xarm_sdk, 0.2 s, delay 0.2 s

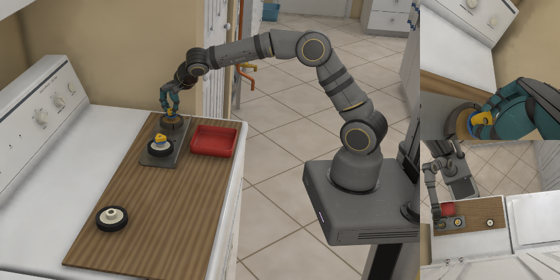R 576 -240 81, 0 0 -100, 66 -75 0, 20, tips 14 22 104, 17 53 105, 3 56 105. Camera 571 1026 782, -8 -84 -54, -100 8 2
arm.set_servo_cartesian([576.3, -240.1, 80.8, -179.9, 0.1, 41.2])
arm.set_gripper_position(208)
arm.move_thumb(13.6, 22.3, 104.1)
arm.move_index(17.4, 53.3, 105.0)
arm.move_middle(3.3, 56.1, 104.8)

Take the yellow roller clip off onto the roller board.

arm.set_servo_cartesian([575.1, -234.8, 102.4, -179.9, 0.1, 41.2])
arm.set_gripper_position(52)
arm.move_thumb(12.6, 42.3, 97.1)
arm.move_index(16.7, 40.4, 100.6)
arm.move_middle(3.7, 48.8, 102.5)
